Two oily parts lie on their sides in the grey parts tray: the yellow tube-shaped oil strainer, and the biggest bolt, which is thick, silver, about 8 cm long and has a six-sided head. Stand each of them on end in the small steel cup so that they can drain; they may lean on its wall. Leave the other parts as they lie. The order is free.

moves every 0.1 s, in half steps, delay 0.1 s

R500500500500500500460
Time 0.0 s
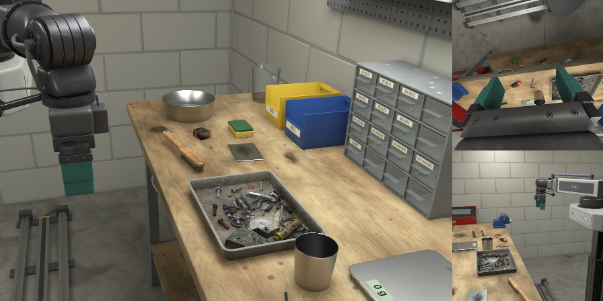C525 R443583403500600500469500595094e427535422

R508500514497492499460
R522500534494478501460
R538500562489462500500
R551498580485450500460
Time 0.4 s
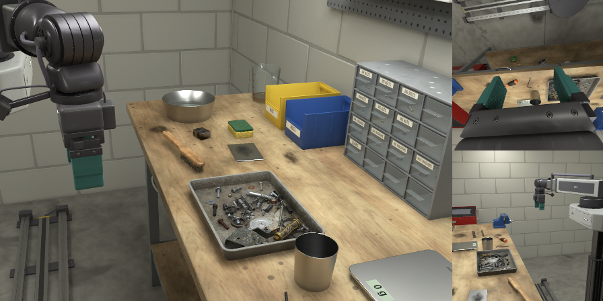C525 R446583407500600497460503592083e428535425

R558498590482442499465
R561496593482438499500
R562496595482436499500
R562496595482436499500
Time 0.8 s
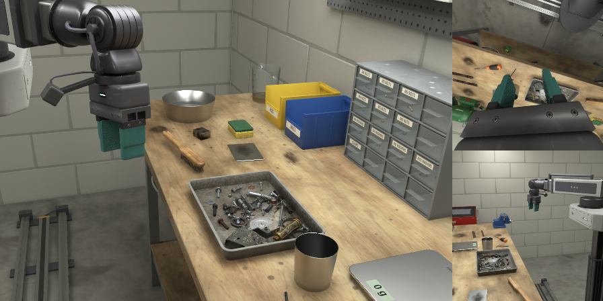C525 R457583425503599485428512568047e434535443

R562494595482436499500
R562494595483438497500
R565492596483436497500
R565492596481436497500
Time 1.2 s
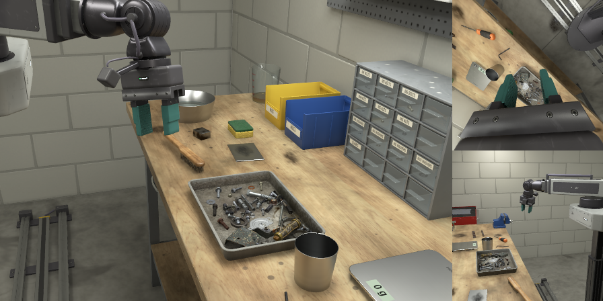C525 R471581446514596475405520524043e440535466

R565490596481438497500
R566490598481440497500
R566488598480440496500
R565488596480442496500
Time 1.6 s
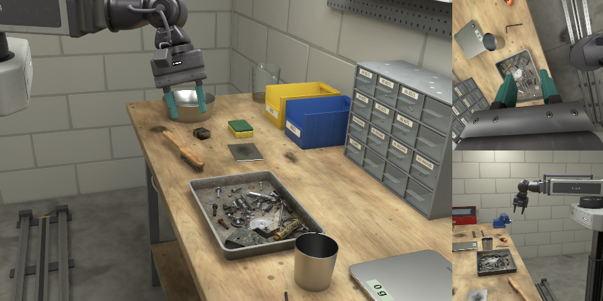C525 R481580463524593471403521486043e444535478

R565488596480442496500
R566486598480444496500
R566486600480444494500
R566484598478446495500
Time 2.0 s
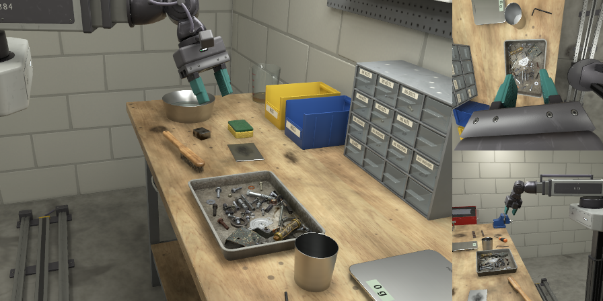C525 R494577482538587470417519448043e449535493

R566484598478448495500
R566484598477450493500
R564482599477452493500
R564482599477452493500
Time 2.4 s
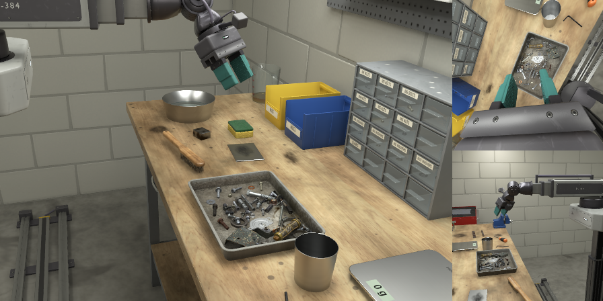C525 R506574501552581472440511420043e456535508

R559484588480458494500
R550486574482464493500
R533490549489476494500
R515494524
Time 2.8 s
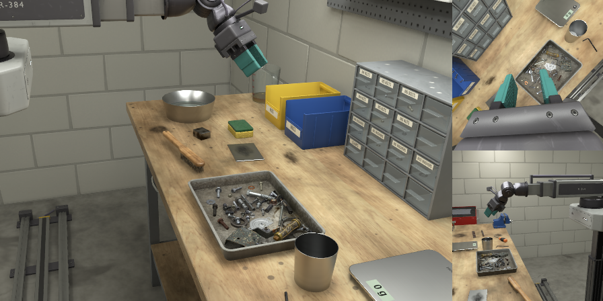C525 R517571518562575477464501407043e462535521

hold
hold
hold
R500502500
R500508500e502508499
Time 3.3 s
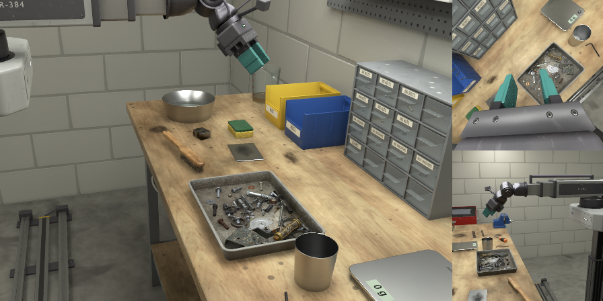C525 R518571519563574478467500406043e463535523

R500518500e502518499
R500528500e503528501
R500538500e503536501
R500546500e503544501
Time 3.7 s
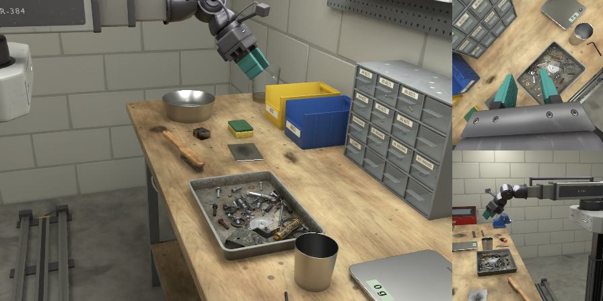C525 R518575519563574478467500406043e463538523

R500554500e504548500
R500560500e506550499
R502562499e506548499
R502560499e504548500
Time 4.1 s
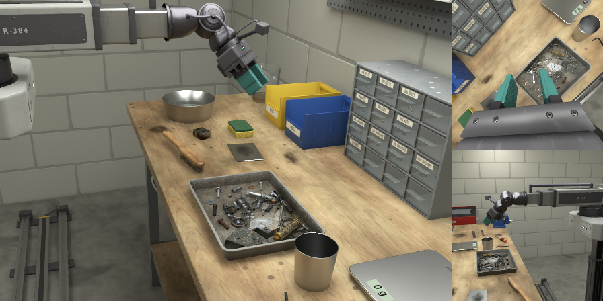C525 R518585519562575478466500406043e463547522

R500560500e503548501
R498558501e500548500
R500556500e500548500
R500556500e500548500
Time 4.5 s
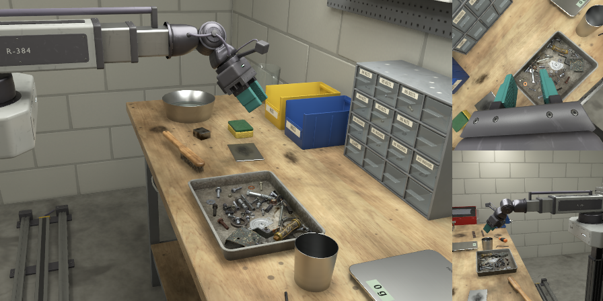C525 R518595519562576478466500406043e464557522

R500556500e502548499
R500558500e500548500
R500558500e502548499
R500558500e502548499
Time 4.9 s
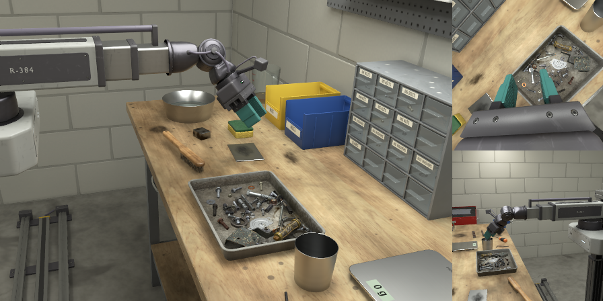C525 R518605519562575478466500406043e464567522

R500558500e500548500
R500556500e500548500
R500556500e500548500
R500558500e502548499
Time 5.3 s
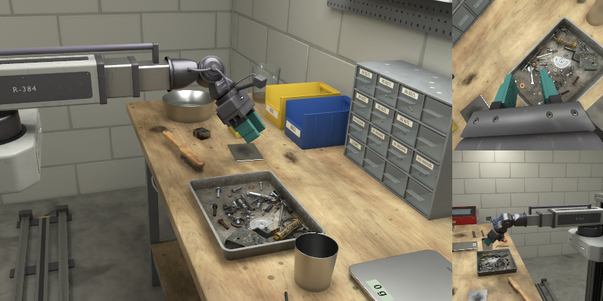C525 R518615519562575478466500406043e464577522

R500558500e500548500
R500558500e502548499
R500556500e500548500
R500558500e502548499
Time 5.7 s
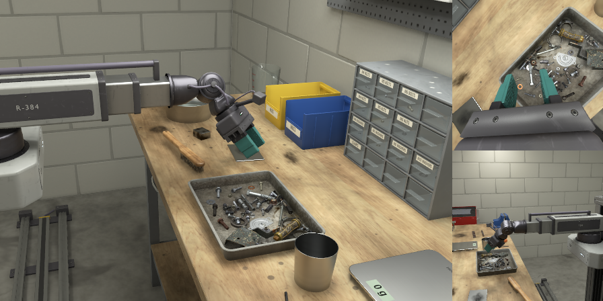C525 R518625519562576478466500406043e464587522

R500558500e500548500
R500556500e500548500
R500556500e500548500
R500552500e498548501
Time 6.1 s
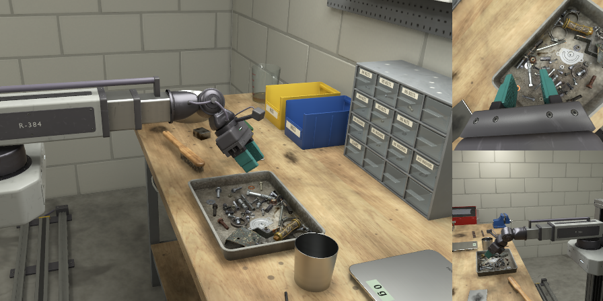C525 R518635519562575478466500406043e464597522

R500544500e496548502
R500532500e496536502
R500520500e498522501
R500508500
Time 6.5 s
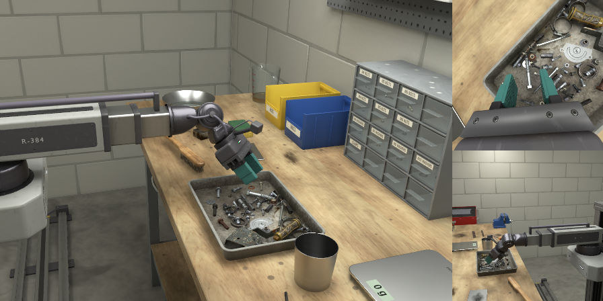C525 R518643519563574478466500406043e463606523

hold
hold
R500500504500502500479
R499502507500504500500
hold
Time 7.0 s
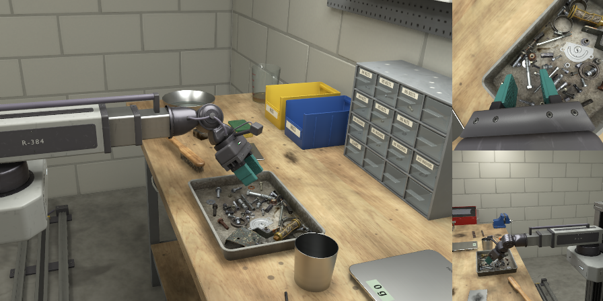C525 R518643519563574478466500406043e463607523

R501500502
hold
hold
hold
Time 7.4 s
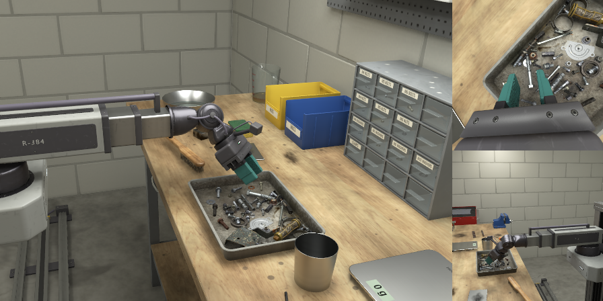C525 R518644520563574477465500406029e463607524

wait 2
R500504500
R500518500e500518500
R500536500e500534500
R500548500e500546500
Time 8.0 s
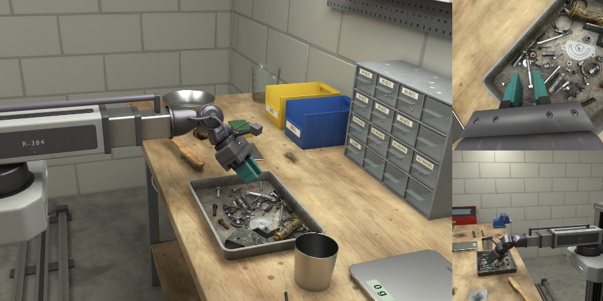C525 R518645520563574477465500406022e463608524

R500548500e500548500
R500536500e500536500
hold
hold
